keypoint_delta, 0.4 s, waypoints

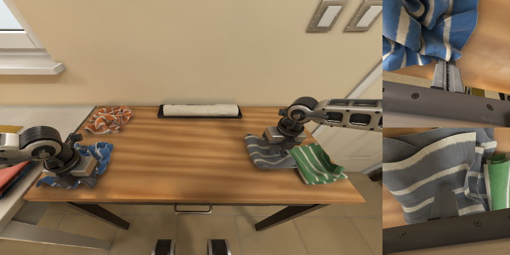R 315 445 301, 1 100 0, 100 -1 -1, 0. L -330 446 182, 0 100 -1, 100 0 0, 2. Base. Head 0 46. Camera 1260, 0 72 70, 100 0 0

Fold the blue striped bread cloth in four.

R502479501481499497511500501 L500468504495499502504499504
